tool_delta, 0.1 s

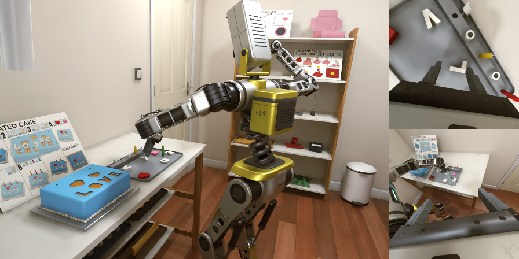R 285 41 1496, -77 62 -15, -15 5 99, 110. L -232 473 1283, -36 92 -14, -36 0 93, 59. Base. Camera 527, 1 26 97, 100 -4 0

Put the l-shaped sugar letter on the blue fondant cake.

R500500500 L497514502500500499500 B500500500
